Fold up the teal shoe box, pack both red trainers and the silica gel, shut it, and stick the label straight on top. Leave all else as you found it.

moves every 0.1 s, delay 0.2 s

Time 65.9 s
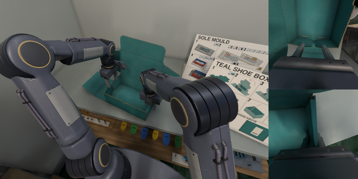C550 R524652339515599492587483454024e531551281 L465635372499600502453501412063e435544307 E523550

L501506496
R503503498
R503507498499500498505
R503509497498500497500
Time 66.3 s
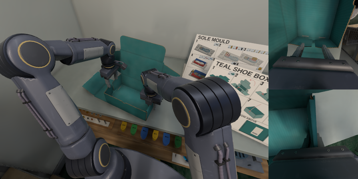C550 R524653339514599493587484454021e532550280 L466635372500600502453501412063e435544307 E523550

R503513497
R503512498
R502513499499500498500
R502513499
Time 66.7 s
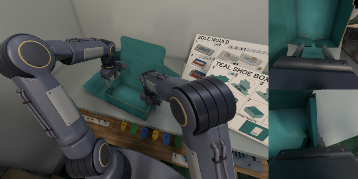C550 R525655339516598492587482454026e531552282 L466635372500600501453501412063e435544307 E523550

R502514499
R502516499
R502517499
R502518499
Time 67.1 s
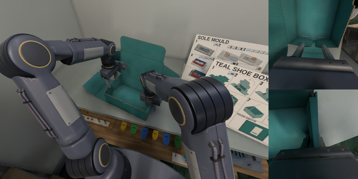C550 R525655339516598492587482455026e530552283 L466635373500600502453501412063e435544308 E523550

R502519499
hold
R500500501500500500500 L500500501500500500500
hold
R501502500
hold
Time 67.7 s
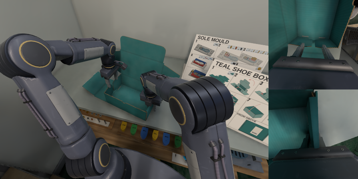C550 R524654339515599492587483454026e531552282 L466634373499600502453501412064e435544307 E523550

hold
R501502498
R501501498
R500500498
R500500499500500500481 L501499498500500500516
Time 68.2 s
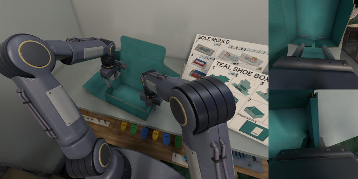C550 R525655339516598492587482454026e531552282 L466635372499600502453501412064e435544307 E523550

R499501499501500503500 L500490498499499500500
R498501500503500505500 L499480498498497500500
R499501500504500507500 L495481503498489499500
R498501500504500508500 L490490508498480499500
R498503500504500508500 L487498513497473499500
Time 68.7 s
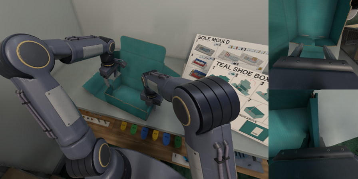C551 R524655339512599494588487454024e534550281 L465630372500600500456500410080e436543305 E523550

R499503499503500506500 L487502514497471499500
R500503499 L486503515497470499500
R501503498500500500500 L486503515498471500500
R510503498 L486503515497470500500
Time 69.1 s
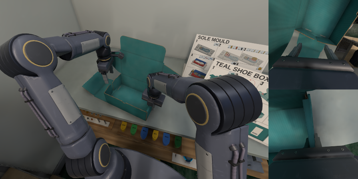C550 R523654340500600500589500454010e539548280 L459629379503600496498496400080e436546310 E523550

R520503497500500500496 L486503514497470499500
R530503497 L486502514498470499500
R533503496 L487502514498471500500
R535503496 L487502515497471500500
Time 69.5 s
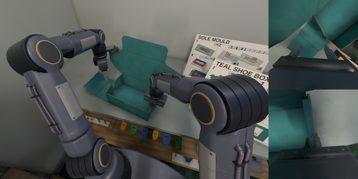C551 R528654340500600500589500454010e543547279 L454630385506600493536492407080e436549315 E523550

R536503496 L486503515497470499500
R535503496 L486503515498471499500
R535503496 L486505515498472499494
R532503496 L485515514498478500500
